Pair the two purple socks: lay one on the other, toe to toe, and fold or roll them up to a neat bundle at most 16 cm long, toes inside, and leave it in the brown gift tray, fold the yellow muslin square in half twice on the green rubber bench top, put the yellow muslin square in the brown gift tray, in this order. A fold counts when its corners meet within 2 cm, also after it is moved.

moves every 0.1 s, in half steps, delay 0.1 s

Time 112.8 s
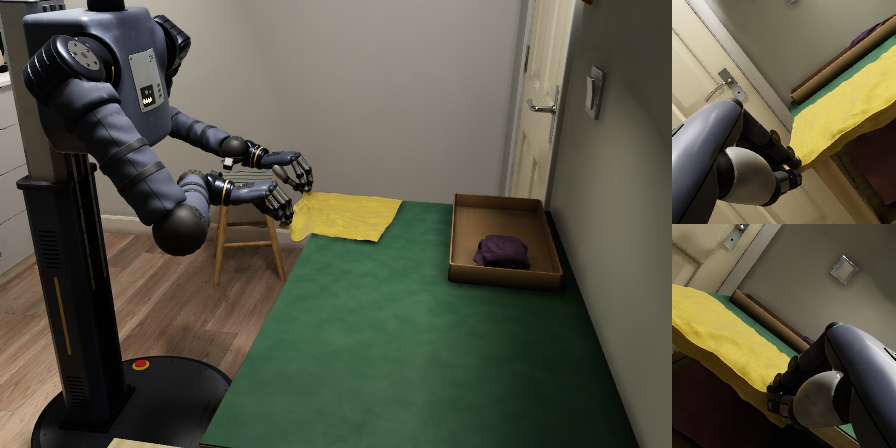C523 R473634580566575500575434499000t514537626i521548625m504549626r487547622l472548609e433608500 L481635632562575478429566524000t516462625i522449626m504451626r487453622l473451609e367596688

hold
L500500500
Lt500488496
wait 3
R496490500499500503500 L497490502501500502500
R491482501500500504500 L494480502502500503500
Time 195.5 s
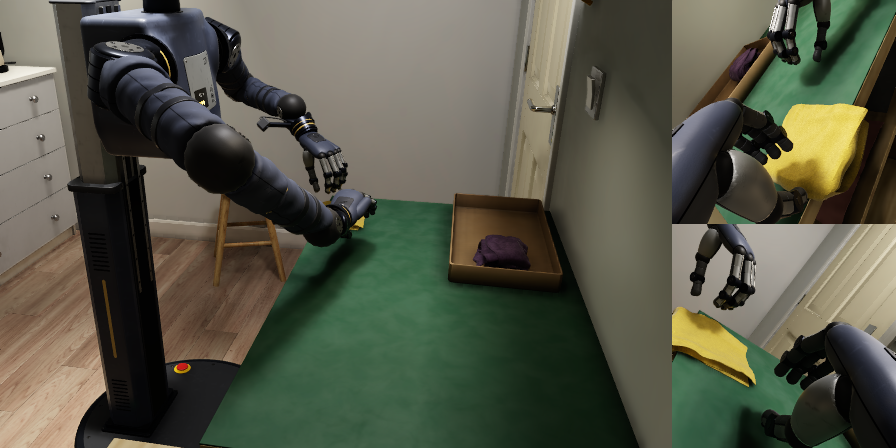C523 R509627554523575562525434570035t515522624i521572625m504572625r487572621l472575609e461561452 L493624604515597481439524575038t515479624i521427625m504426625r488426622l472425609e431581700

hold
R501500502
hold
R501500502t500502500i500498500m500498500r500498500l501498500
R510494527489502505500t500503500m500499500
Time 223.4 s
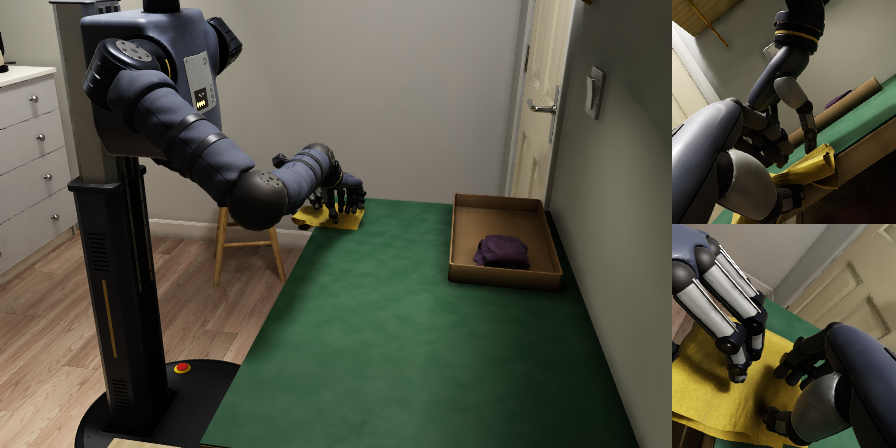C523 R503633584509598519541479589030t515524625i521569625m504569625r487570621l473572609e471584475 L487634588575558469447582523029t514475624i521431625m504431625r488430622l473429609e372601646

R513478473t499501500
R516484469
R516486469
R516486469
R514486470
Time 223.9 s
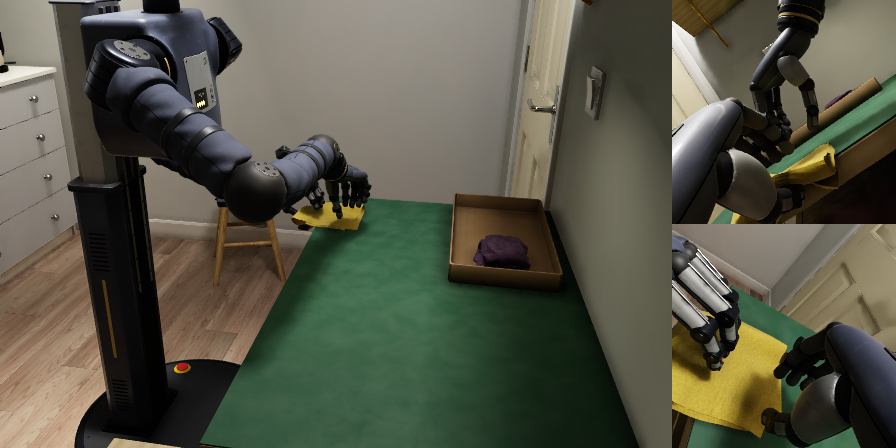C523 R506627578509598519541479588031t515524625i521569625m504569625r487570621l473572609e470579470 L487634588575558469447582523029t514475624i521431625m504431625r488430622l473429609e372601646

R510492482
hold
R500500500
hold
R498502504
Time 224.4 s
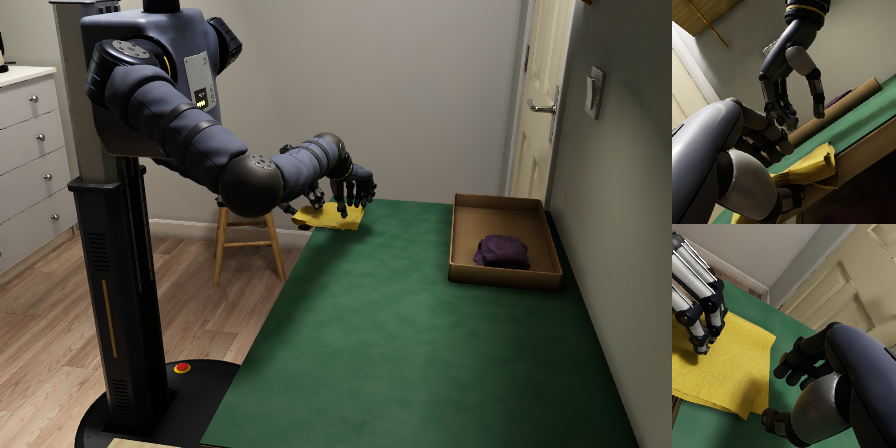C523 R508625574509598519541479589031t515524625i521569625m504569625r487570621l473572609e470576467 L487634588575558469447582523029t514475624i521431625m504431625r488430622l473429609e372601646

R498512523
R500522540
R499528536
R500528519
R499528506
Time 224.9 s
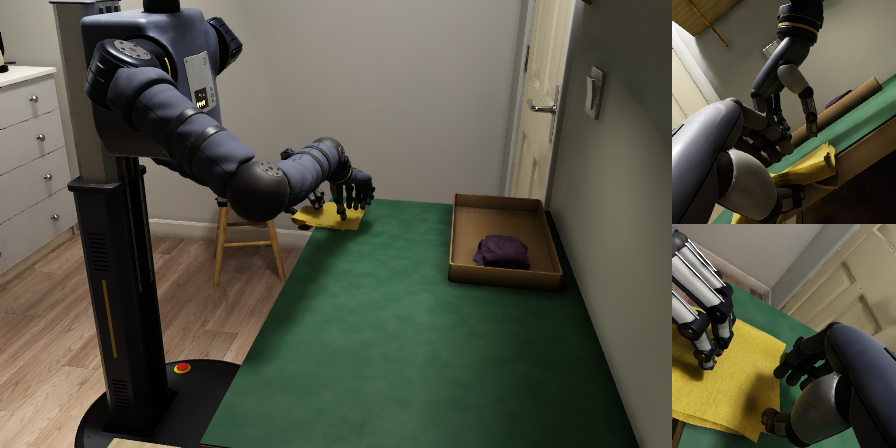C523 R508630580509598519541479589031t515524625i521569625m504569625r487570621l473572609e471580472 L487634589575558469447582522029t514475624i521431625m504431625r488430622l473429609e372601646

R500526500
R498516501
hold
R494504506
R489504509t500501500
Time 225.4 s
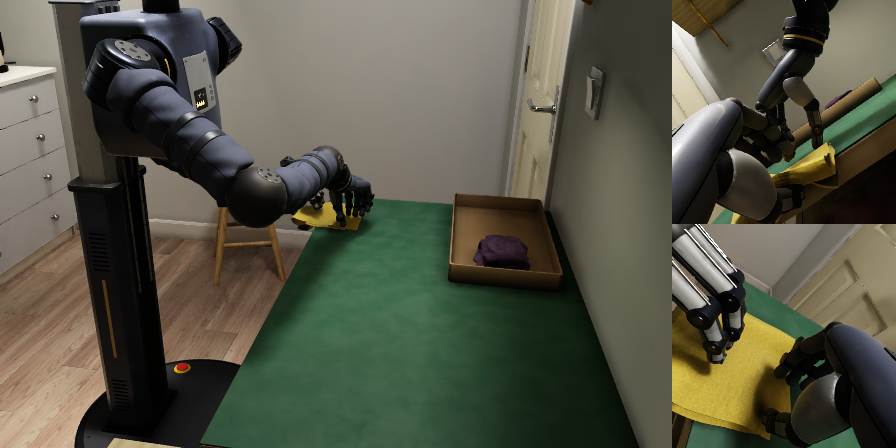C523 R508634581509598519541479589031t515524625i521569625m504569625r487570621l473572609e471583474 L487634588575558469447582523029t514475624i521431625m504431625r488430622l473429609e372601646

R487504513
R484504512t502500500
R489502509t503500500
Rt503499500
R498494501t503499500
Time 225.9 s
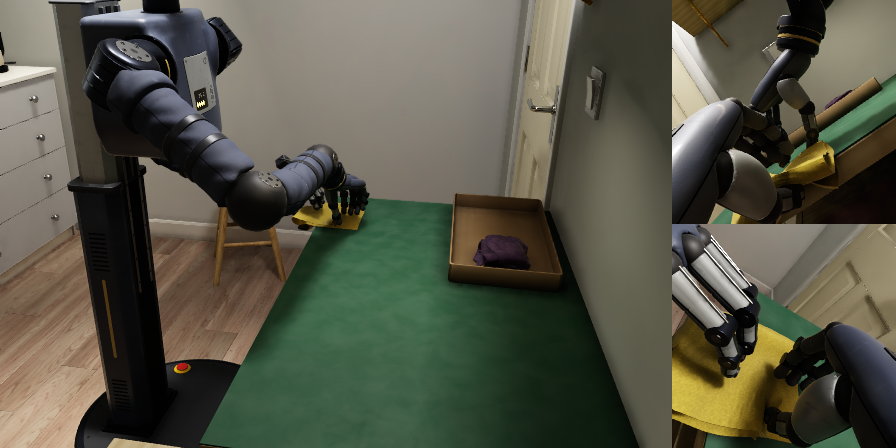C523 R505634583509598519541479589029t514525624i521569625m504569625r487570621l473572609e470585475 L487634588575558469447582523029t514475624i521431625m504431625r488430622l473429609e372601646

R497486499
R500480500t501499500
R502480496t499500500
R508484476505496497500
R515492453510492496500
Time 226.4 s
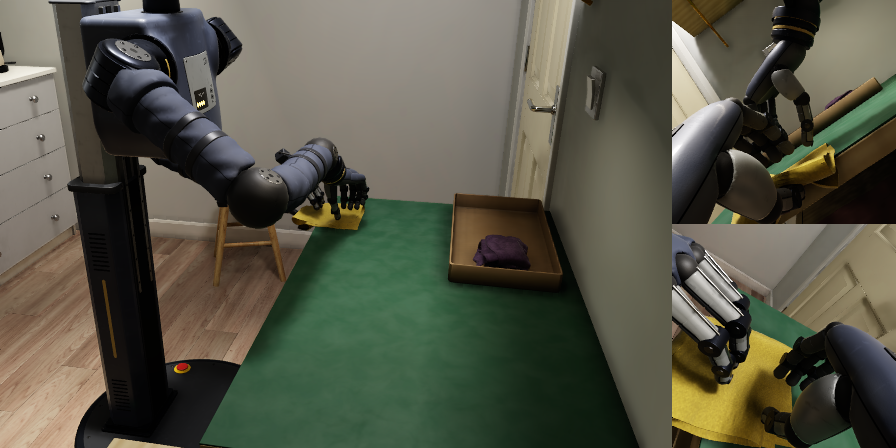C523 R505630583509598519541478589030t516524624i521569625m504569625r487570621l473572609e471583475 L487634589575558469447582522029t514475624i521431625m504431625r488430622l473429609e372601646

R516496440514490496500
R516496440514490496500e484452449
R517496442513490494500e490440454
R518494443513490494500e484456460
R520496442512492497500e469492465
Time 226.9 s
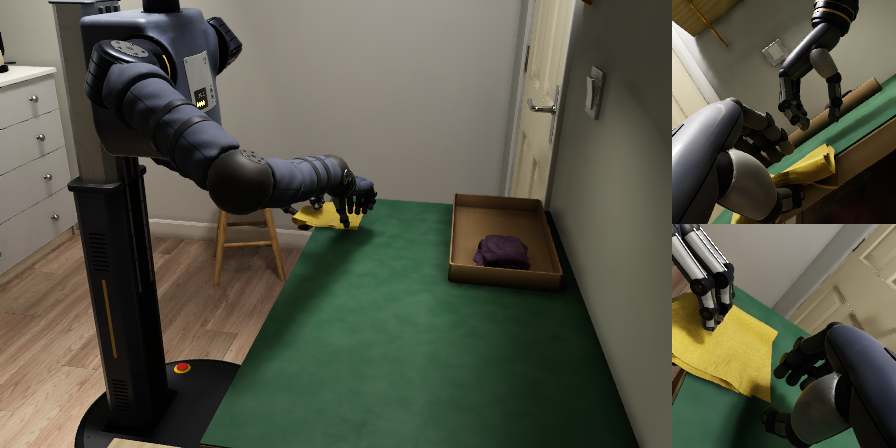C523 R509628568512594532532466589030t515524624i521569625m504569625r487570621l473572609e467572462 L487634588575558469447582523029t514475624i521431625m504431625r488430622l473429609e372601646

R518496446512492497500
R509498466508494497500
hold
hold
hold
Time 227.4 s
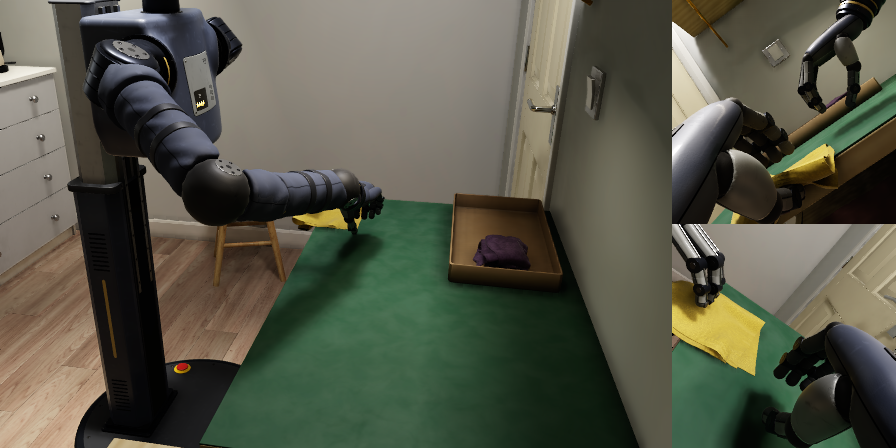C523 R513628559512591539527459587030t515524624i521569625m504569625r487570621l473572609e459574455 L487634588575558469447582523029t514475624i521431625m504431625r488430622l473429609e372601646

hold
hold
R500498500 L503500498505500511500t501502500i500498500m500498500r500499500l500498500
L508500497511500524500
L510502496513500532500
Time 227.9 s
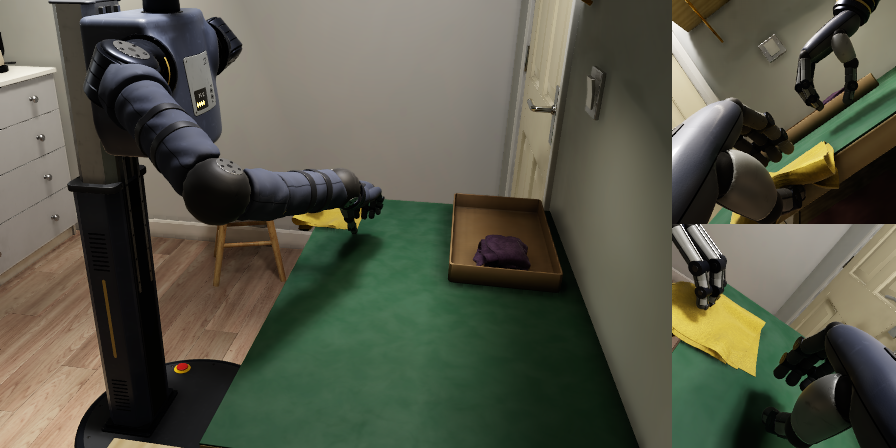C523 R513627559512591539527460587030t515524624i521569625m504569625r487570621l473572609e459574455 L487634588572563470442578524031t515476624i521430625m504430625r488429622l473428609e372601645

L508504495514500534500t500501500
L508506495514500534500
L510506496514500534500t500499500i500499500r500502500l500502500
L508506497512500530500i500501500r500500499l499500500
L503504498510500522500t500497500i500503500m500503500r500502500l500502500e518518479
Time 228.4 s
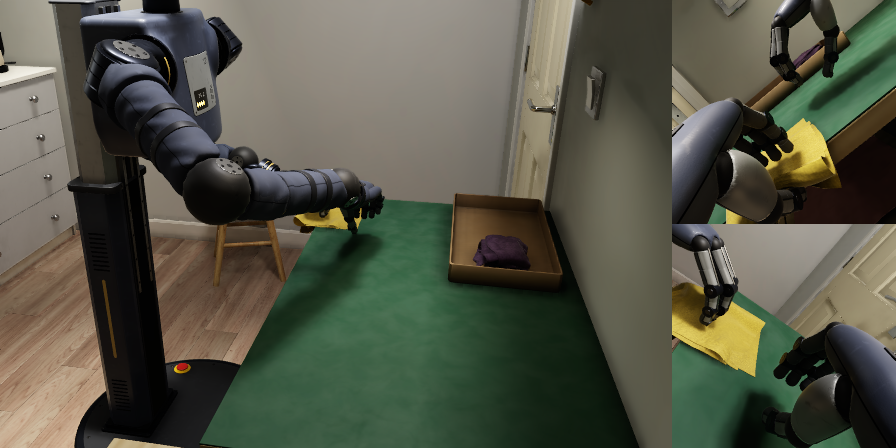C523 R512627559512591539527460587030t515524624i521569625m504569625r487570621l473572609e459574455 L489636587549585480422553533033t515477624i521429625m504429625r488430622l473428609e372604635

L498502501505500511500i500501500m500501500r500504500l500504500
L497500502t500492499i500503500m500502500r500505500l500505500e503502512
L495500503t500499500i500502500e500498519
L495498503501500497500t500495499i500503499m500502499r500503500l500503500e500496519
L494498502t501490498i500506499m500504499l500503500e498496515
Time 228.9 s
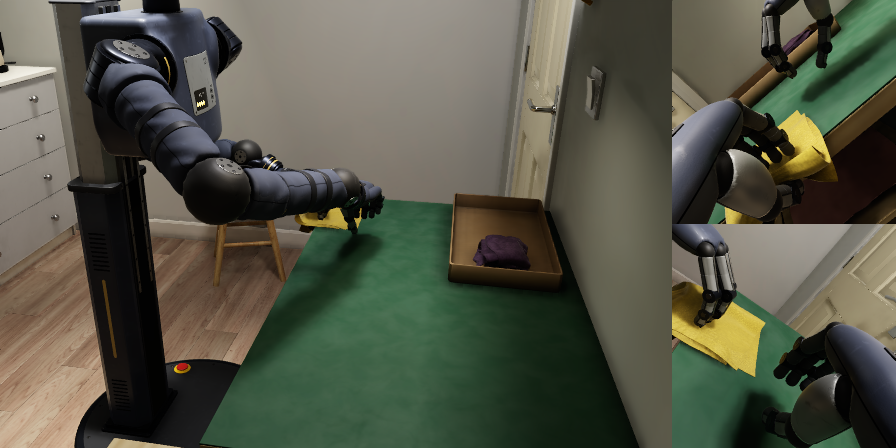C523 R512627559512591539527460587030t515524624i521569625m504569625r487570621l473572609e459574455 L488637588543589482418546534025t515472624i521432625m504431625r488435621l472433609e374606635

L496496500t501485496i500507499m500505499r500502500
L495496503499500498500i500506499m500505499r500502500l500502500
L495498503498500497500t500492498i500505499m500504500r500503500l500503500
L494500502496500493500i500504499m500504500r500503500
L492500503494500487500t500496499i500505499r500503500l500503500
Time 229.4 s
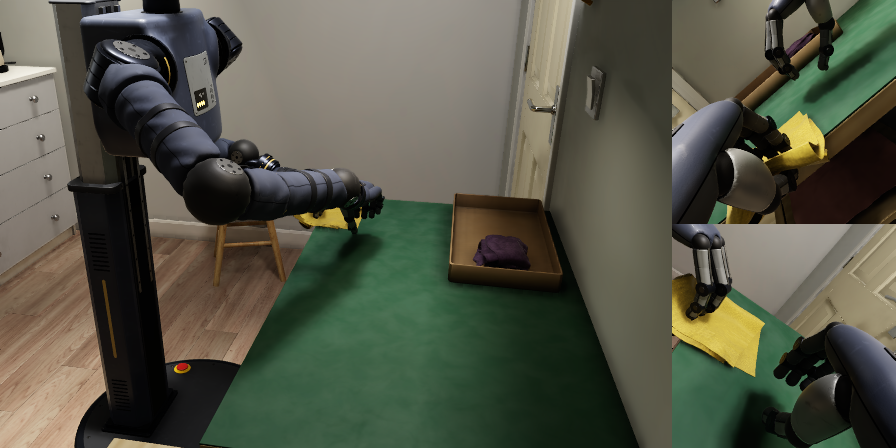C523 R512627559512591539527460587030t515524624i521569625m504569625r487570621l473572609e459574455 L487636588545587481419549534004t516457621i521440624m504438624r488439621l472437609e373604637

L490500504494500483500t500496499i500505499m500504499r500503500l500503500
L490502504493500481500t500495498r500503500
L495502503493500481500i499505499m500503499l500502500
L495504503492500484500r500502500
L497502502494500487500t501494499r500502500
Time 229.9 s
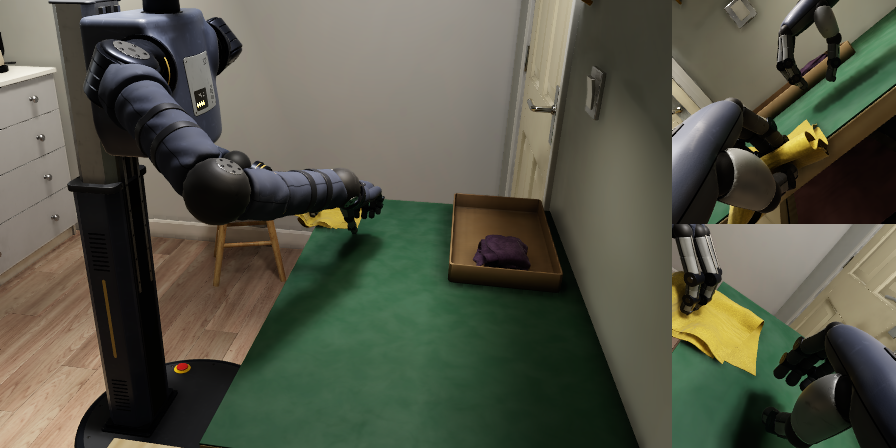C523 R512627559512591539527460587030t515524624i521569625m504569625r487570621l473572609e459574455 L485636589558578476428563530001t516457621i521441624m504441624r488442622l472441609e369600641

Lt501494498i500506498m500502499l501501500
L500500500499500498500m500503500r500502500
L500500500t501493498i500507498l500502500
hold
Lm501503499r500502500
Lt501492497i500508498m501504499l500501500
R498500504 Lt500493498r500502499
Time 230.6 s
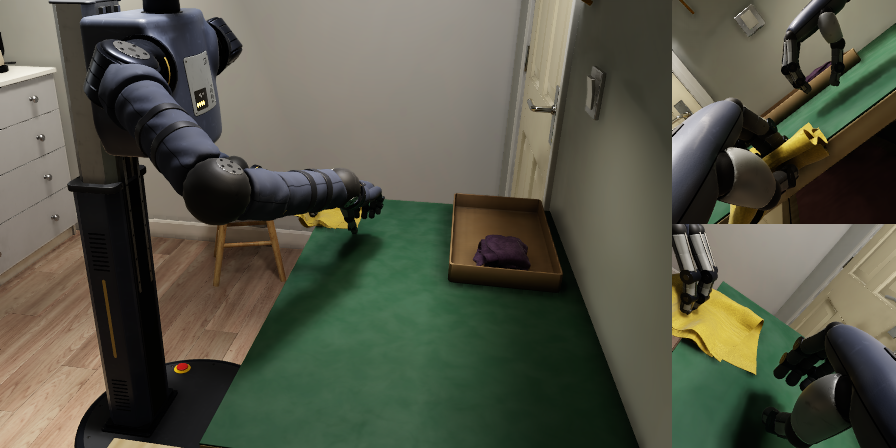C523 R513627559512591539527460587030t515524624i521569625m504569625r487570621l473572609e459574455 L485636589562575474431567529000t516457622i521441625m504442625r487444622l472443609e369599642

R492500524494504502500 L500498500498500494500t500495498i500507498m500503499r500502499l500501500
R486500545490506504500e544466524 L502498499496500490500t500496499i499506498r500502499l500501500
R482498557489508505500e537492531 L503498501495500489500t500498499i499505498m500502499
R478502562487510506500 L503498501495500489500t499502500i500502499m500500499r500498500l500497500
R479500561486510504500 L502496499494500487500t499510502i500496500m500494500r500491500l500492500
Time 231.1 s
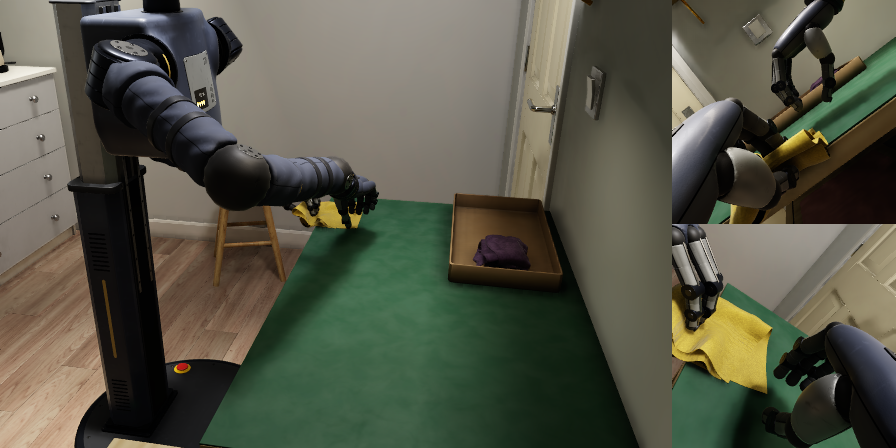C523 R509628568511594531532467589030t515524624i521569625m504569625r487570621l473572609e466570460 L486635589567569473436572527001t516458622i521442625m504443625r487446621l472444609e369599642

R482500554488510503500 L501496497493500485500t499513502i500492501m500491501r500489500l499489500
R483500548489510505500 L502496499493500485500t499511502r500491500l500493500
R485502540490508504500 L503498501494500487500t500510500i500493500m500493500r500492500l501492500
R485504533494506502500 L503498501495500489500t500506500l501494500
R488504522496504500500 L502498499
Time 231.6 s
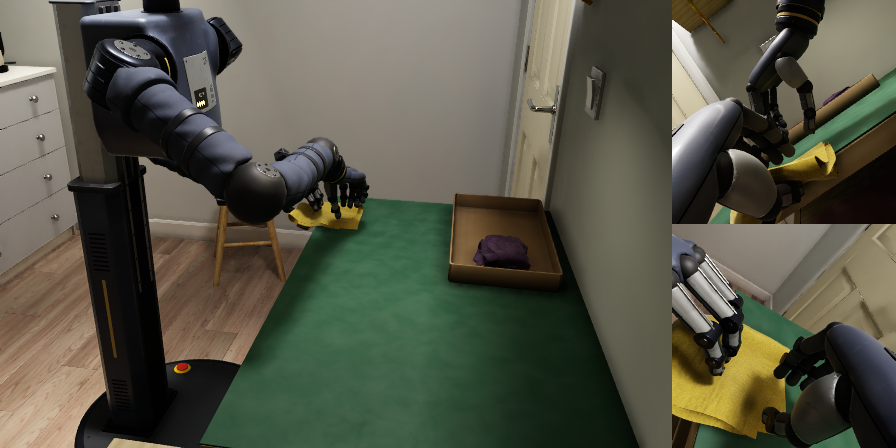C523 R504628581509597520540477589030t515524624i521569625m504569625r487570621l473572609e470580471 L486634589574559469445581523026t515473624i521433625m504433625r487432621l472431610e370600643

R487506513
R488510508
R490518504
R494524502
R496524500
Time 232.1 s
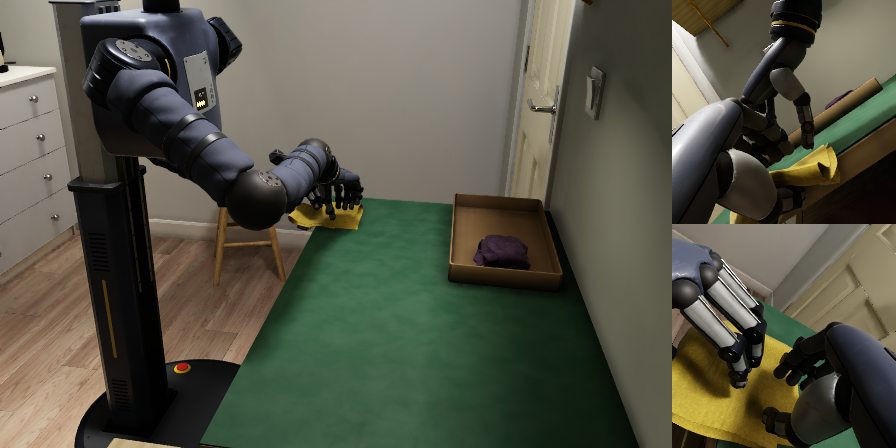C523 R501631584509598519541479589030t515524624i521569625m504569625r487570621l473572609e470584475 L487634588575558469447582522030t515476624i521431625m504431625r487430621l472429610e371601643

R497514499
R502504499
R511504495
R520504494
R523502492t499499500
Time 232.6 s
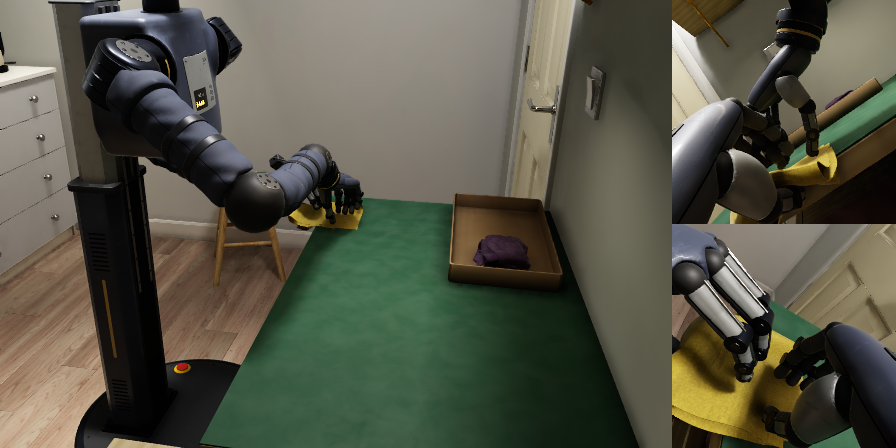C523 R502634584509598519541479589029t516525624i521569625m504569625r487570621l473572609e470585475 L486634588575558469447582522030t515476624i521431625m504431625r487430621l472429610e371601643

R523502492t498498501
R522502490
R521502492t498497501
R522502493
R523502492
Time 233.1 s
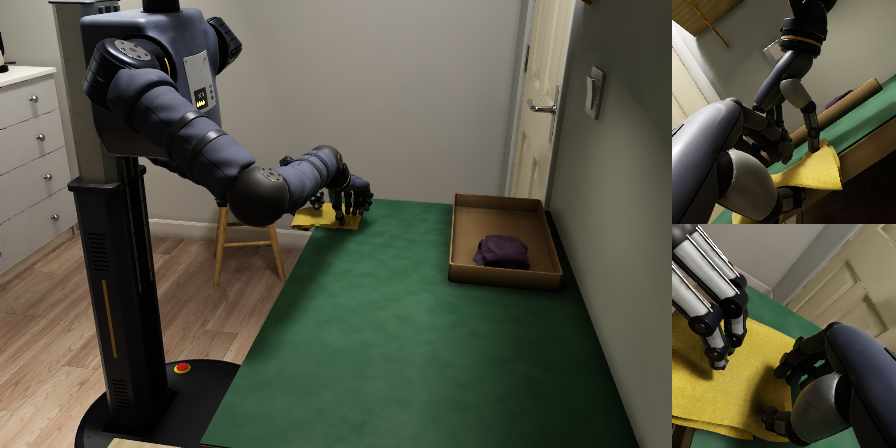C523 R508634582509598519541479589029t516525625i521569625m504569625r487570621l473572609e471583475 L486634588575558469447582522030t515476624i521431625m504431625r487430621l472429610e371601643

R523502492
R519502493
hold
R503498498t498498500
R502484499
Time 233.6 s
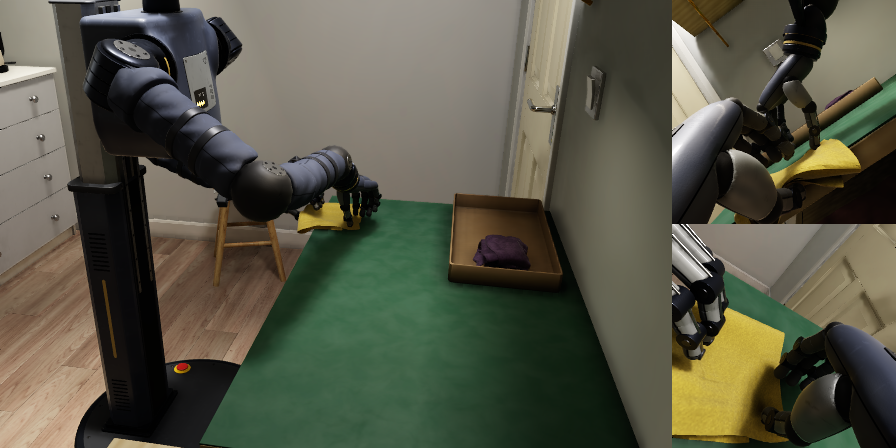C523 R512633581509598519541479589030t516524625i521569625m504569625r487570621l473572609e473580475 L487634588575558469447582522030t515476624i521431625m504431625r487430621l472429610e371601643

R501474497e508478495
R500476496t500500499e506478491
R499486487504498500500t501501499e496486483
R500490474508494497500t501501500e486488471
R501494457510492496500
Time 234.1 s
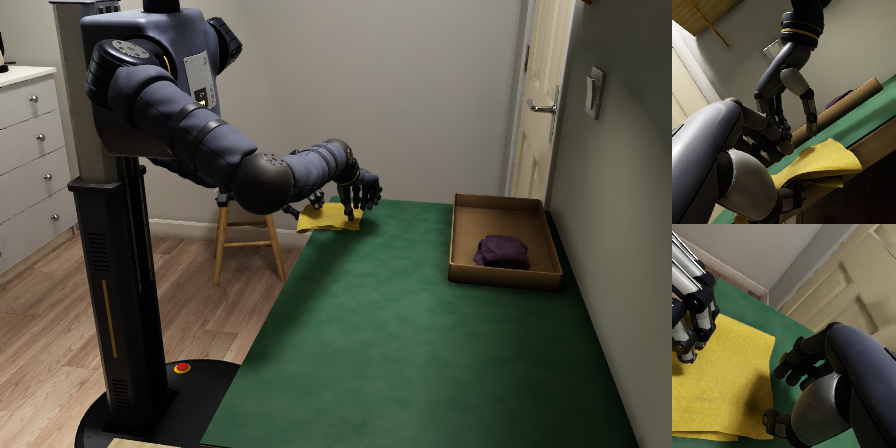C523 R512629579510597521540477589031t514524624i521569625m504569625r487570621l473572609e473577473 L487634589575558469447582522030t515476624i521431625m504431625r487430621l472429610e371601643

R500496443514488496500
R500496436516488495500
R503498434516490495500e461484449
R504500438516490495500e443522456
R502500454513490494500e447536469
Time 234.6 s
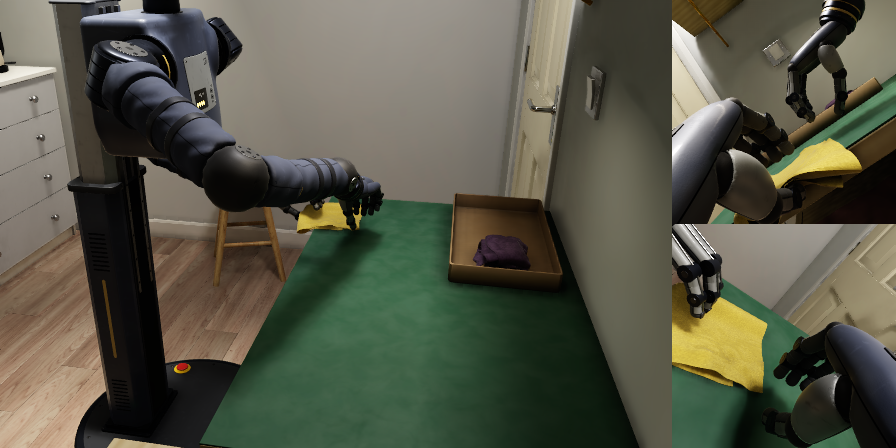C523 R512628563512593534530464588030t515524625i521569625m504569625r487570621l473572609e465570459 L487634589575558469447582522030t515476624i521431625m504431625r487430621l472429610e371601643

R499500477
R500500496502498499500
hold
hold
R500500500
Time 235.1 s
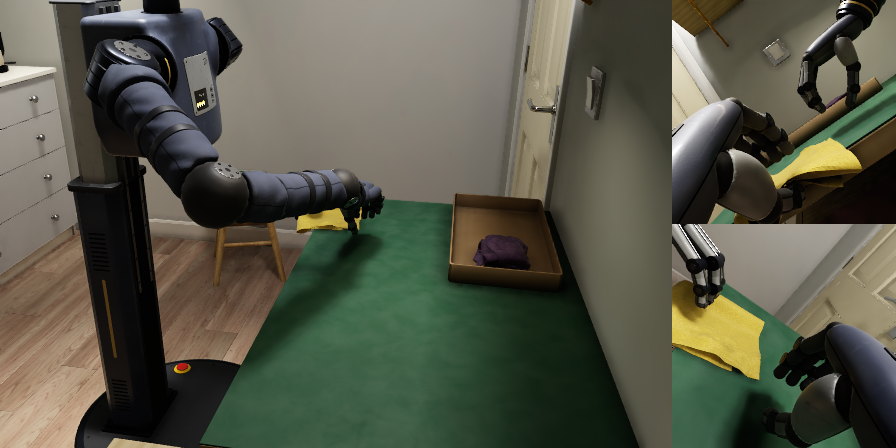C523 R513627559512591539527459587030t515524625i521569625m504569625r487570621l473572609e458575455 L487634589575558469447582522030t515476624i521431625m504431625r487430621l472429610e371601643

R499500498502500499500
R494500494512502497500
R490500488522504493500
R488500481525504491500
R488500481525504491500
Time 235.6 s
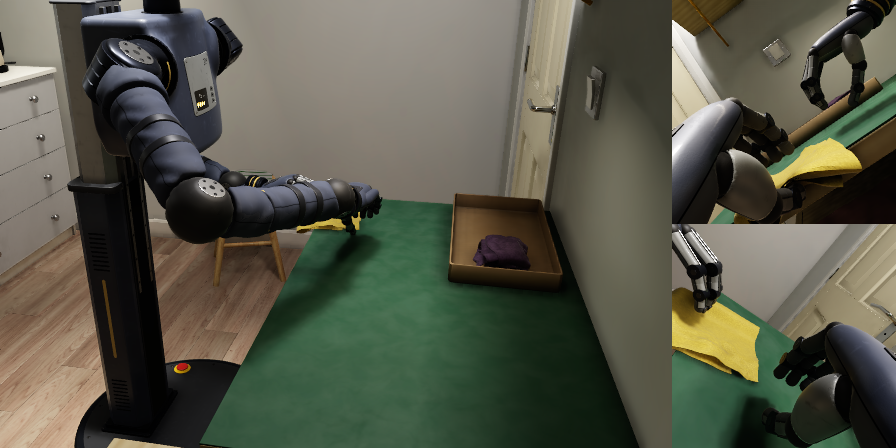C523 R511627558516586548526449582030t515524625i521569625m504569625r487570621l473572609e453581454 L487634589575558469447582522030t515476624i521431625m504431625r487430621l472429610e371601643

R489502483526504493500
R490502485525504491500
R494502490516504495500
hold
R501500502
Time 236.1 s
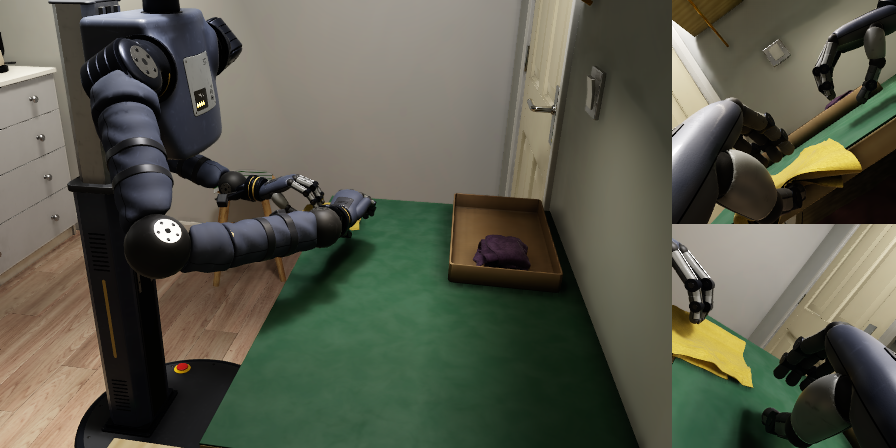C523 R509627554523574563526433570030t515524625i521569625m504569625r487570621l473572609e436595455 L486634588575558469447582522030t515476624i521431625m504431625r487430621l472429610e371601643

hold
hold
hold
R483504525496500500500
R467510549490500504500
R464510556490500504500e543468496
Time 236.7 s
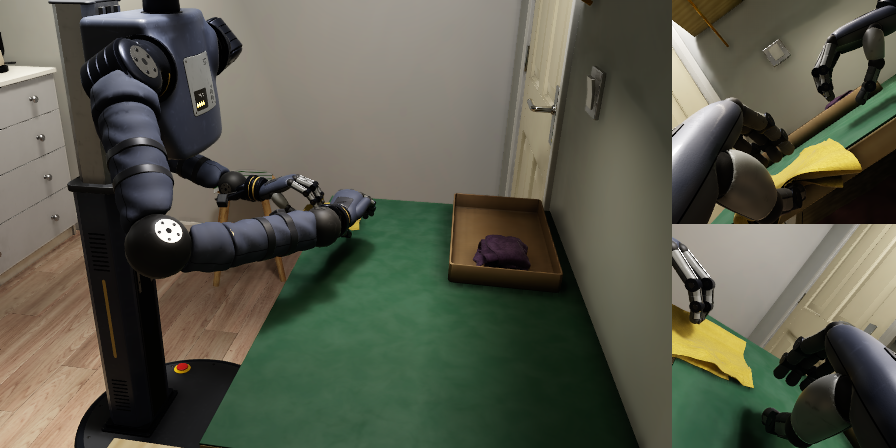C523 R508627556523575562526434571030t515524625i521569625m504569625r487570621l473572609e437595455 L487634588575558469447582522030t515476624i521431625m504431625r487430621l472429610e371601643

R470510550490500504500e551462498
R477508543492500503500e554462503
R484508538494500502500
R491506534
R497506528
